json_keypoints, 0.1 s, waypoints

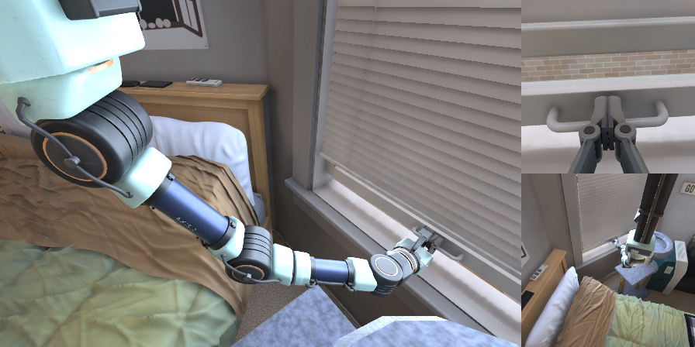R 616 309 800, 65 74 -18, 75 -66 1, 0. Base. Camera 337 -211 1385, -30 73 -62, 94 33 -8
{"arm": {"points": [537.8, 220.1, 821.5, 608.2, 315.4, 799.9, 623.2, 302.3, 800.1]}, "base": [0.0, 0.0, 0.000]}

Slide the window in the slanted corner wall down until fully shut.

{"arm": {"points": [539.5, 224.1, 781.5, 607.0, 315.0, 740.5, 622.0, 301.8, 740.8]}, "base": [0.4, 0.3, 0.000]}
